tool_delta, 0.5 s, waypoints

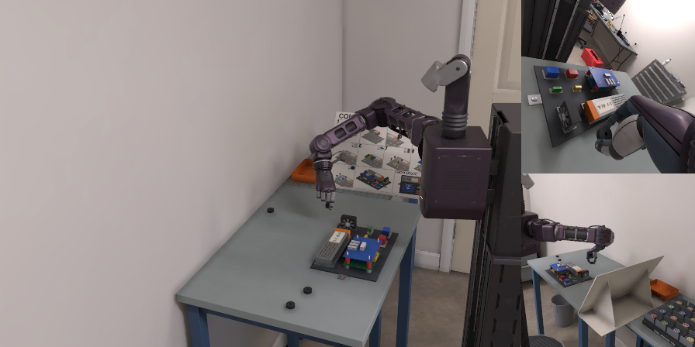R 183 894 1711, -1 100 1, 8 1 -100, 10, tips 13 24 104, 13 55 105, 5 38 53, -9 35 47, -18 35 43. Base. Camera 992, -2 41 91, 100 5 0

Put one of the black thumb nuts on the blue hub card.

R553606482499500406490t501511497i502489497m500500501r500500500l500500500
